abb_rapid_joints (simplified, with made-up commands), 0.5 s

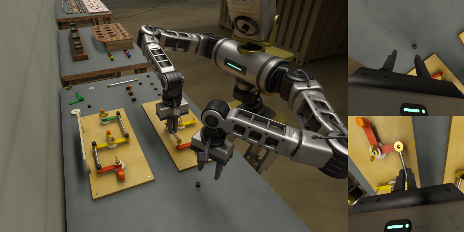R joints 105 16 -105 103 -78 77 1, 385 -8 929, 0 0 -100, 99 -13 0, 7. L joints 82 58 -76 114 -91 99 78, 401 240 947, 0 0 -100, 38 -93 0, 47. Torso joints 375. Base. Camera 738 610 1496, -41 -71 -58, -86 51 -1
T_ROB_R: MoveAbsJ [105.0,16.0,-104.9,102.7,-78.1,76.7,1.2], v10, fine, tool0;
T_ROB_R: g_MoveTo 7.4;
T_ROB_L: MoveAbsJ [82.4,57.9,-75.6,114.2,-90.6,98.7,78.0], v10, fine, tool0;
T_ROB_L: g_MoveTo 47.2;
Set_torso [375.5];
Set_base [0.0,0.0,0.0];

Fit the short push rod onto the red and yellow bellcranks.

T_ROB_R: MoveAbsJ [104.7,16.0,-105.1,102.9,-78.5,76.4,1.3], v10, fine, tool0;
T_ROB_R: g_MoveTo 0.4;
Set_base [0.1,0.1,0.0];
